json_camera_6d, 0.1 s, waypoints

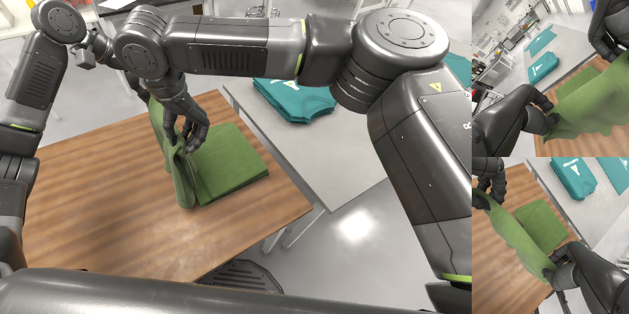R -133 -31 462, -35 79 50, 62 -21 76, 0, tips 23 45 122, 23 63 127, 3 56 126, -13 50 122, -28 51 109. L -226 -166 557, 1 58 82, -87 40 -28, 1, tips 19 -38 124, 21 -56 127, 6 -52 126, -13 -48 121, -27 -84 110. Base. Head 6 54. Camera 648, 0 -58 -82
{"right": {"position": [-0.133, -0.031, 0.462], "rotation": [-0.701, -0.578, 0.418, 0.621, -0.207, 0.756], "gripper": 0.000, "thumb": [0.023, 0.045, 0.122], "index": [0.023, 0.063, 0.127], "middle": [0.003, 0.056, 0.126], "ring": [-0.013, 0.050, 0.122], "little": [-0.028, 0.051, 0.109]}, "left": {"position": [-0.226, -0.166, 0.557], "rotation": [0.490, 0.712, -0.504, -0.872, 0.403, -0.278], "gripper": 0.001, "thumb": [0.019, -0.038, 0.124], "index": [0.021, -0.056, 0.127], "middle": [0.006, -0.052, 0.126], "ring": [-0.013, -0.048, 0.121], "little": [-0.027, -0.084, 0.110]}, "base": [0.000, 0.000, 0.000], "head": [0.100, 0.948]}

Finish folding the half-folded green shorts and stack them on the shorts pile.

{"right": {"position": [-0.140, -0.015, 0.477], "rotation": [-0.699, -0.581, 0.417, 0.621, -0.204, 0.757], "gripper": 0.000, "thumb": [0.021, 0.074, 0.104], "index": [0.019, 0.034, 0.114], "middle": [0.005, 0.044, 0.120], "ring": [-0.013, 0.050, 0.121], "little": [-0.028, 0.052, 0.109]}, "left": {"position": [-0.234, -0.150, 0.571], "rotation": [0.496, 0.709, -0.501, -0.868, 0.408, -0.283], "gripper": 0.000, "thumb": [0.020, -0.076, 0.102], "index": [0.019, -0.029, 0.113], "middle": [0.004, -0.040, 0.119], "ring": [-0.013, -0.047, 0.121], "little": [-0.027, -0.084, 0.110]}, "base": [0.000, 0.000, 0.000], "head": [0.100, 0.947]}
